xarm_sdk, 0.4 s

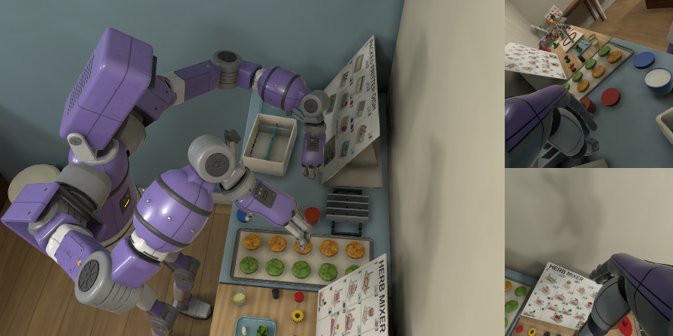R 520 -86 509, 0 0 -100, 100 0 0, 96, tips 15 -12 123, 21 106 124, 4 106 125, -13 107 122. L 466 346 93, 9 7 -99, -17 98 6, 12, tips 15 -33 124, 24 -60 126, 7 -60 125, -10 -40 66. Base. Camera 717 -549 1395, -27 53 -81, 93 36 -8
right.set_servo_cartesian([520.4, -86.3, 509.1, 179.9, 0.2, 90.1])
right.set_gripper_position(850)
right.move_thumb(14.9, -12.0, 123.1)
right.move_index(21.1, 105.6, 124.2)
right.move_middle(3.9, 106.3, 125.3)
right.move_ring(-12.6, 106.7, 121.6)
left.set_servo_cartesian([465.6, 345.9, 93.0, 176.8, 5.8, -170.5])
left.set_gripper_position(104)
left.move_thumb(14.7, -33.4, 124.4)
left.move_index(23.6, -60.2, 125.7)
left.move_middle(6.7, -60.1, 124.9)
left.move_ring(-10.0, -40.2, 65.9)
base.move(0.0, 0.0, 0.0)

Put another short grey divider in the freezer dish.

right.set_servo_cartesian([520.4, -86.6, 509.2, 179.9, 0.2, 90.1])
left.set_servo_cartesian([546.8, 280.4, 82.9, 179.0, 8.7, -167.8])
left.set_gripper_position(105)
left.move_thumb(14.6, -33.5, 124.4)
left.move_index(23.6, -60.4, 125.8)
left.move_ring(-10.0, -40.4, 65.4)
base.move(-0.1, 0.0, 0.0)
